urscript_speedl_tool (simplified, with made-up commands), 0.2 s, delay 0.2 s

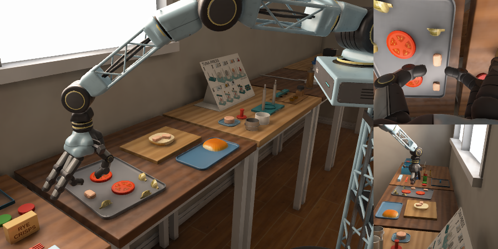R -310 542 906, 0 100 0, -72 0 -70, 39, tips 0 -32 158, 30 125 157, 0 30 160, -30 125 157. Base. Camera 606, 0 36 93, 100 0 0

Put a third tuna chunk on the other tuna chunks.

speedl(in_tool([0.001, 0.001, 0.029, 0.02, -0.04, -0.05]), a=5)
rq_move(189)
set_thumb([0.000, 0.000, 0.000])
set_index([0.000, 0.000, 0.000])
set_middle([0.000, 0.000, 0.000])
set_ring([0.000, 0.000, 0.000])
set_base([0.000, 0.000, 0.00])
